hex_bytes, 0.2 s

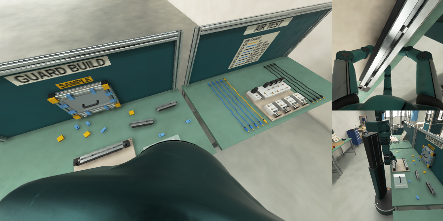R -352 796 -54, -1 100 0, 36 1 -93, 58, tips 0 -44 152, 29 17 151, -29 17 150. Base. Camera 842, 0 85 53, 100 0 0

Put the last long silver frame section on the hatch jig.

8008017F58008008009B080076681A83484180D7D984080D800800800
